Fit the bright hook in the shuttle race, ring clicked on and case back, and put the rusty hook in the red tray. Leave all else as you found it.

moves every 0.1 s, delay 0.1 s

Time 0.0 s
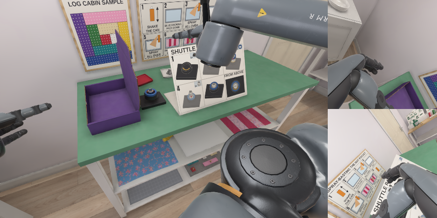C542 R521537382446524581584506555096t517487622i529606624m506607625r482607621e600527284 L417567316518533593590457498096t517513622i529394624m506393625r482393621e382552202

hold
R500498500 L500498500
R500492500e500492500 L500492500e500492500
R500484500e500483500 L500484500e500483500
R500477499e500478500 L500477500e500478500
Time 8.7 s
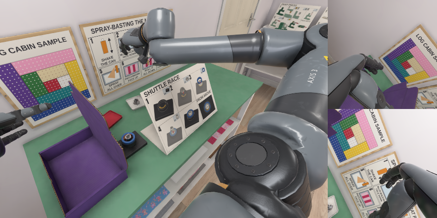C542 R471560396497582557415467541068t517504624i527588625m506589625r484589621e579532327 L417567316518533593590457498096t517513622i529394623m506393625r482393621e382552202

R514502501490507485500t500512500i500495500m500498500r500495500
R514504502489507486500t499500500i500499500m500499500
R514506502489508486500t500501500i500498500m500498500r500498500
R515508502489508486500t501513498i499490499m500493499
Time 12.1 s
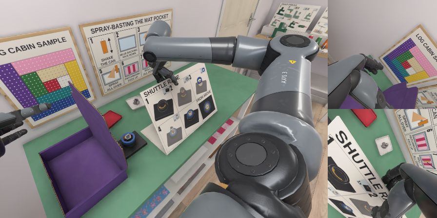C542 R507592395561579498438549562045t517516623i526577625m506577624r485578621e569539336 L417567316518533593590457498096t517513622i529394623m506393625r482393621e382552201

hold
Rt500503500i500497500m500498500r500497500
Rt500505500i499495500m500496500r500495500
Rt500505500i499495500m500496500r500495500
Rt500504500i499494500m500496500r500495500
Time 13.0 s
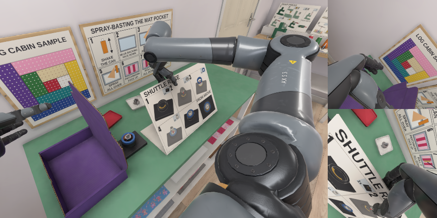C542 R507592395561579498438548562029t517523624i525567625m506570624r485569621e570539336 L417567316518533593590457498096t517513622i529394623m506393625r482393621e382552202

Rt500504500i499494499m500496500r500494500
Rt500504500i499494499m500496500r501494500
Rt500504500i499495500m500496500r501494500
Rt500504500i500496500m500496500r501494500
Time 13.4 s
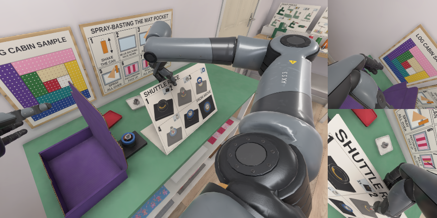C542 R506592395561579498438548562018t517528624i525559624m506565624r486562621e570539336 L417567316518533593590457498096t517513622i529394623m506393625r482393621e382552202

Rt500505500i500496500m500496500r501494500
Rt500505500i500495500m500496500r501494500
Rt500505500i500496500m500496500
Rt500505500m500496500r500498499
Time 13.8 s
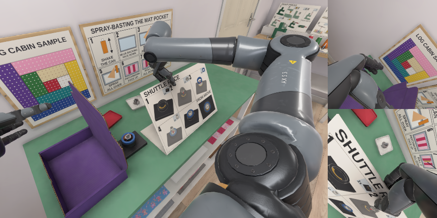C542 R506592395561579498438548562008t517533624i524554625m506560624r487554622e570539336 L417567316518533593590457498096t517513622i529394623m506393625r482393621e382552202

Rt500505500i500499500m500495500
Rt499500500m500495500
Rm500495500
Rt500507498i500495498m500500499
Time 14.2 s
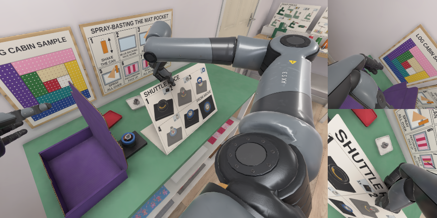C542 R506592395561579498438548562001t517536624i524553625m506555624r487554621e570539336 L417567316518533593590457498096t517513622i529394623m506393625r482393621e382552202

Rt502518494i499491496m500499498r500498499
Rt504526489i499486494m500496497r500497499
Rt504526488i499485493m500494497
Rt504525489r500496498
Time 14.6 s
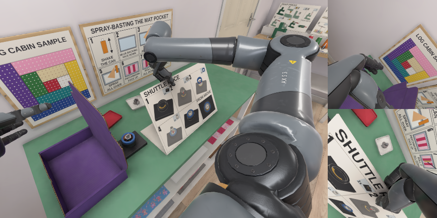C542 R507592395561579498438549562000t517538623i524552625m506554623r487553621e570539336 L417567316518533593590457498096t517513622i529394623m506393625r482393621e382552202

Ri499484493
hold
Rm500495498
hold
R503500503
R506500506
R509500508
R511500509
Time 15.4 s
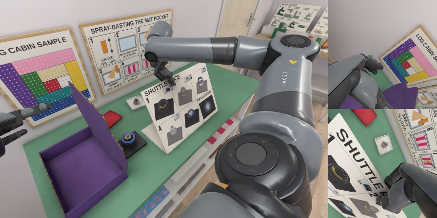C542 R508592397561579499438548562000t516539623i524552625m506553624r487553621e570539336 L417567316518533593590457498096t517513622i529394623m506393625r482393621e382552202

R510499509
R508499507
R504500504
hold
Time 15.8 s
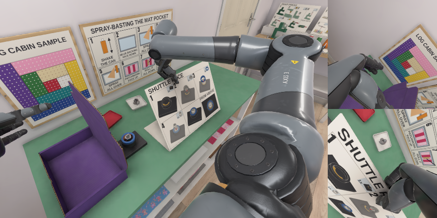C542 R511592400561579498438548562000t517539623i524552625m506553624r487553621e571539335 L417567316518533593590457498096t517513622i529394623m506393625r482393621e382552201

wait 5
R500500499
hold
hold
R505500504
R511500510
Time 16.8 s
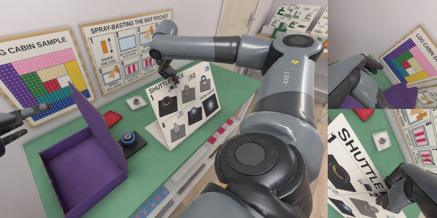C542 R512592401561579498438548562000t516539623i524552625m506553624r487553621e571539335 L417567316518533593590457498096t517513622i529394623m506393625r482393621e382552201

R518500516500499500500
R521500520
R522500521
R522500521500499500500
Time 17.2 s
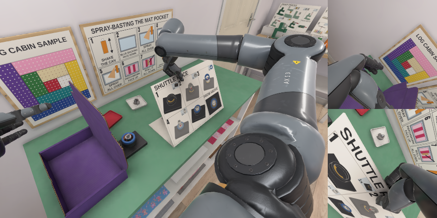C542 R518592407561580499438548561000t517539623i524552625m506553624r487553620e572539335 L417567316518533593590457497096t517513622i529394623m506393625r482393621e382552202

R522500521
R522500521501499500500
R522500521501498499500
R522500521
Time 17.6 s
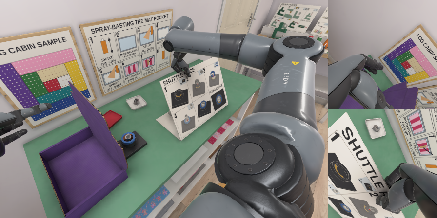C542 R527592416560580499437548561000t517539623i524553625m506553624r487552620e572540335 L417567316518533593590457498096t517513622i529394623m506393625r482393621e382552202

R522500520500499500500t505525489i499483492m500496498r500498499
R521500520500499500500
R517500517
R513500513
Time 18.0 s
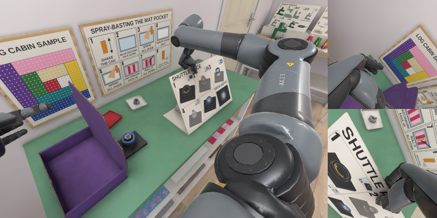C542 R536592424561580500436549560000t517539623i524552625m506553624r487552620e570541336 L417567316518533593590457498096t517513622i529394623m506393625r482393621e382552202

R508500507501499500500
hold
hold
hold
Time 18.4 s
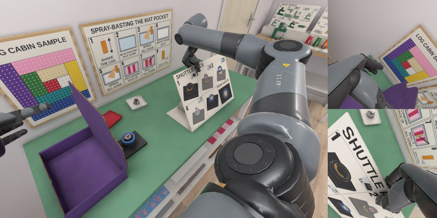C542 R540592429560580501436548559000t517539623i524552625m506553624r487552620e569542337 L417567316518533593590457498096t517513622i529394623m506393625r482393621e382552201

Rt502513496i499491497m500498499r500499500
Rt500501500i500499500m500499500r500499500
R500500500t500499500i500501500m500501500r500501500
Rt500499500i500501500m500502500r500502500
Rt500499499i500502499m500503499r500503500
Rt500498500i500503500m500503500r500503500
Rt500492499i501512499m500509500r499509500
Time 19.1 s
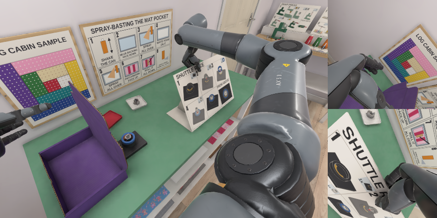C542 R540592429561579501436548559002t517536624i524555625m506555624r487554621e569542337 L417567316518533593590457498096t517513622i529394623m506393625r482393621e382552202

Rt500487500i501515500m500514501r499509500
Rt500490500r499510500
Rr499509500
hold
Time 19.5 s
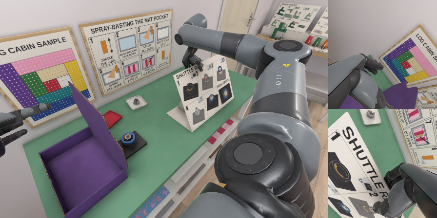C542 R540592429561579501436548559028t517524623i526569625m506569624r486566620e569542337 L417567316518533593590457498096t517513622i529394623m506393625r482393621e382552202

hold
R497496500
R493491500
R488484500
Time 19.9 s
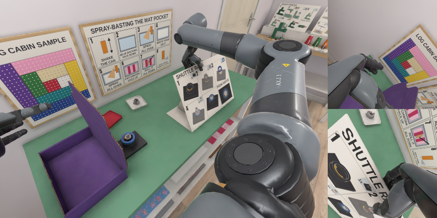C542 R539591429561579501436548559030t517524623i526570625m506570624r485570620e568542337 L417567316518533593590457498096t517513622i529394623m506393625r482393621e382552201

R484478500
R481473499
R479469499
R482470500
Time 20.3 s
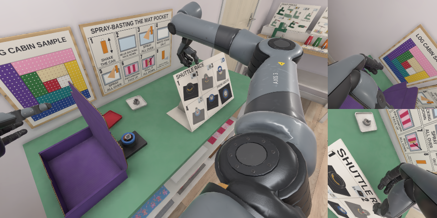C542 R532581428561580501435548559030t517523623i526570625m506570624r485571620e565542339 L417567316518533593590457498096t517513622i529394623m506393625r482393621e382552202

R486477500
R492486500
R497494500
hold
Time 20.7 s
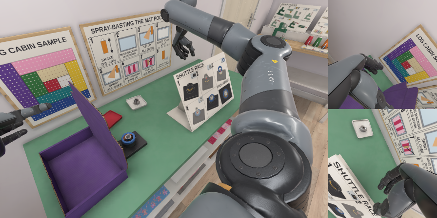C542 R527573428561580501436548559030t517523623i526570625m506570624r485571620e560541341 L417567316518533593590457498096t517513622i529394623m506393625r482393621e382552202

hold
Rt500499500i500501500m500499500
Rt500491502i501510502m500492496r500495498
Rt500479502i502523502m500481480r501482487
Rt500470499i502527499m500476462r502471468
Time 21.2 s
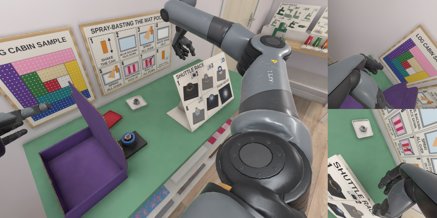C542 R527573428561579501436548559036t517518625i526577626m506564621r486567619e559541341 L417567316518533593590457498096t517513622i529394623m506393625r482393621e382552202

Rt500473497i502523497m500485460r501478458
Rm500494477r500489466
Rm500498491r500498480
Rm500500495r500500492
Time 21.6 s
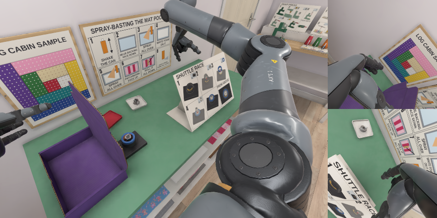C542 R527573428561579501436548559069t517489622i529604624m506544579r487540573e559541341 L417567316518533593590457498096t517513622i529394623m506393625r482393621e382552202

Rr500501496
hold
hold
hold
R497492497498503502500t500510502i499493501
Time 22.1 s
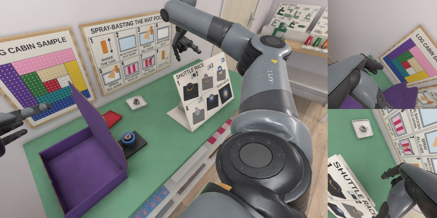C542 R527573428561579501436548559071t517487622i529605624m506544575r487541567e559541341 L417567316518533593590457498096t517513622i529394623m506393625r482393621e382552202

R493485492496506505500t500516502i499488501
R485479484495509509500t500517502i498486501e496491500
R479478477494512511500t500513500i499488500e500490497
R473482470494513512500t500512500i499488500
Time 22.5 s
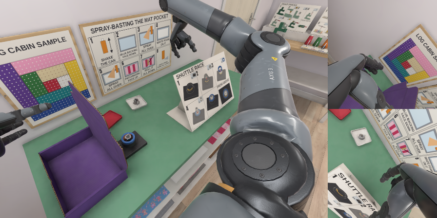C542 R522566423552585491437546563047t517503624i528591625m506544575r487541567e558539341 L417567316518533593590457498096t517513622i529394623m506393625r482393621e382552201

R469489465494513513500t500514500i499489500
R467496462495512513500t500513500i499488500
R466502461495512512500t500509500i499488500
R465507460496511511500t500507500i499488500
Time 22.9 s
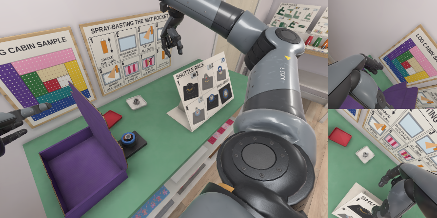C542 R509563407533591476442540571024t517519624i526576625m506544575r487541567e562537339 L417567316518533593590457497096t517513622i529394623m506393625r482393621e382552202

R465512460497511511500t500506500i499494500
R466516461497510512500t500502500i500496500
R467520462497510511500t500499500
R469524463498510511500t501505499i500492498m500500499r500500498
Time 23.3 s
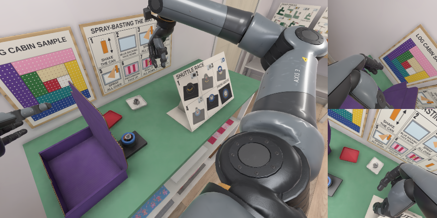C542 R493568390514594468447534578014t517524624i525567625m506544575r487541567e570535334 L417567316518533593590457497096t517513622i529394623m506393625r482393621e382552202

R470528464499509511500t500502500i500500499m500499500r500500499
R471531466499509511500t500502500i500502500
R472534468499509511500m500500501
R475538471500510510500
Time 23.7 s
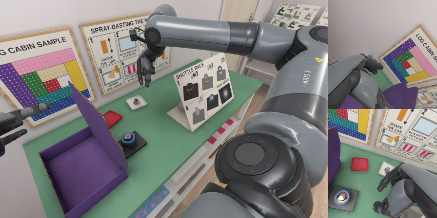C542 R480581375495594466454528584011t517526624i525566624m506543575r487541566e575534330 L417567316518533593590457498096t517513622i529394623m506393625r482393621e382552202

R477542473500510510500
R480545475501509511500
R483548478501508510500
R486549481501508510500
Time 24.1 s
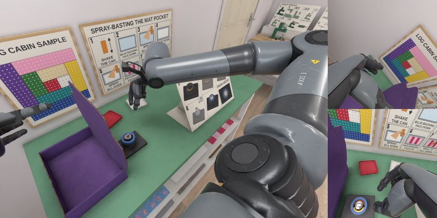C542 R470599364476592469463521590012t517527624i525566625m506544575r487541566e577535329 L417567316518533593590457498096t517513622i529394623m506393625r482393621e382552202

R489548485502508509500e497517507
R493539489502506507500
R496526493501504505500
R499513497
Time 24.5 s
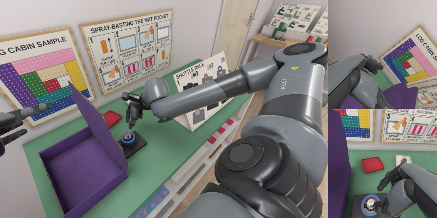C542 R465616358463589473470516594012t517527624i525566625m506544575r487541566e576542332 L417566316518533593590457498096t517513622i529394623m506393625r482393621e382552201

R500504499
hold
R500500501
R499500501
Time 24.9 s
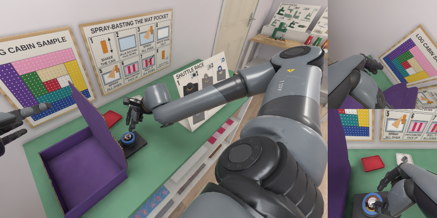C542 R465619357462588473471516594012t517527624i525566625m506544575r487541566e576544333 L417566316518533593590457498096t517513622i529394623m506393625r482393621e382552202

R496505500
R493511498
R492514498
R493514499
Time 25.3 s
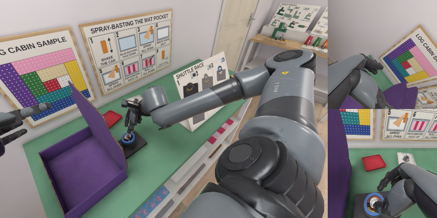C542 R463622357462589473471516594012t517527624i525566625m506544575r487541566e575547334 L417566316518533593590457498096t517513622i529394623m506393625r482393621e382552202

R496515499
R498514499
R499512499
R500510499
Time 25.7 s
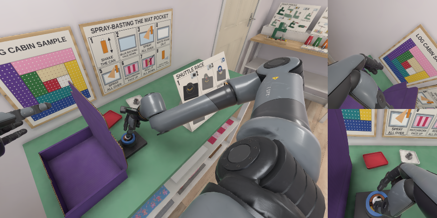C542 R461627357462589473471516594012t517527624i525566625m506544575r487541566e572552336 L417566316518533593590457498096t517513622i529394623m506393625r482393621e382552202

R500508500
R500506500
hold
R500501500
